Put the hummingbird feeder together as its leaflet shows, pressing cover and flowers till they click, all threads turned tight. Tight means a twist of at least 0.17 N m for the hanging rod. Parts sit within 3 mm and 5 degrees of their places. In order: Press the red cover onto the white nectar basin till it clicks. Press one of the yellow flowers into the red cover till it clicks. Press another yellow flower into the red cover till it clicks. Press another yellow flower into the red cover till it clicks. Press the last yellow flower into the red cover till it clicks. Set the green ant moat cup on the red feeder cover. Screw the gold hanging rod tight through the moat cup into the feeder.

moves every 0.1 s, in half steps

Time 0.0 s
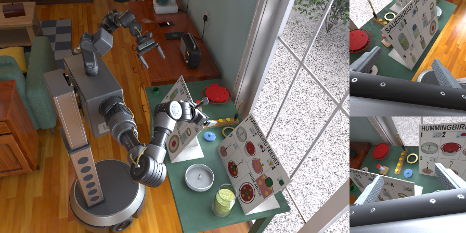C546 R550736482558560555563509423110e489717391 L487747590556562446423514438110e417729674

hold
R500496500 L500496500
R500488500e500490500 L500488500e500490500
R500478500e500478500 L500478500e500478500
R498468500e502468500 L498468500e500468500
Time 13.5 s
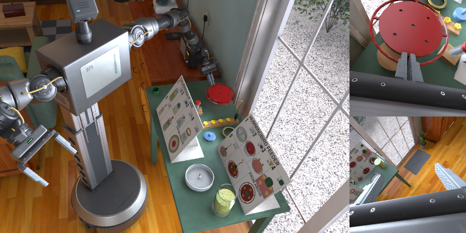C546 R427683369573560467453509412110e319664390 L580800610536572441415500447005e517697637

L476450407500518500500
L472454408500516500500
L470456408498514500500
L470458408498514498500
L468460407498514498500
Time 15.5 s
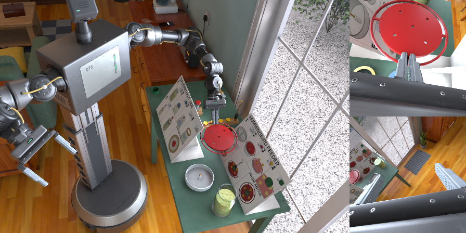C546 R427683369573560467453509412110e319664390 L572783506510572431401500486005e537716607

L498536404500522498500
L491544408500528500500
L483548410498532500500
L473556420498536500500
L466560425500540498500
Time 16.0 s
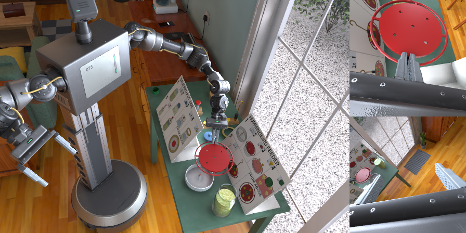C546 R427683369573560467453509412110e319664390 L568795482491572431401499513005e543726581

L462560436500540498500
L460556447500538500500
L470542463500528500500
L483526477500518498500
L492512491
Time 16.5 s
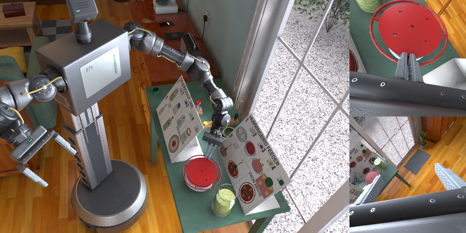C546 R427684369573560468453509412110e319664390 L561808470472572436409500541005e543729557

hold
L500498502
hold
L500500500498500502500
L500502500493500504500
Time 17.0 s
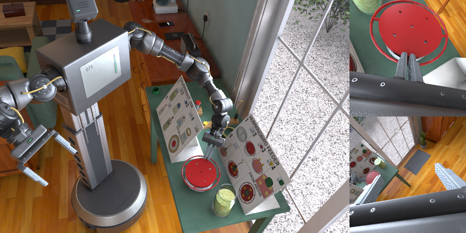C546 R427683369573560468453509412110e319664390 L560809470471572436409500541005e543729556

L501506504489502506500
L501514506487500507500
L501518506487500505500
L499524504
L500524502496500501500
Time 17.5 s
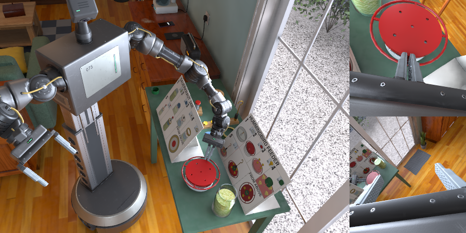C546 R427683369573560468453509412110e319664390 L560812471468564430409500542005e541733555

L498522500
L498518500
L500516500
L500518500
L500518500
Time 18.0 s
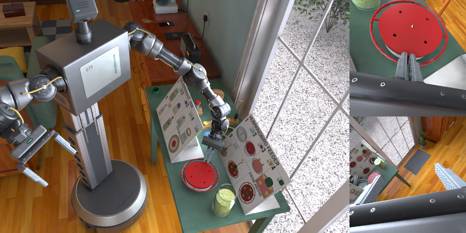C546 R427683369573560468453509412110e319664390 L560818471468564430409500542005e539735551

L500516500
L500508500
hold
L500500500
hold
hold
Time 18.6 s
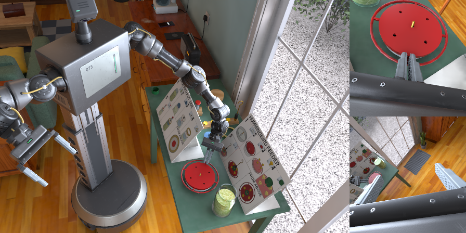C546 R427683369573560468453509412110e319664390 L560820471468564430409500542005e538736549

L500498500500500500510
L500498500500500500506
hold
hold
L500498500
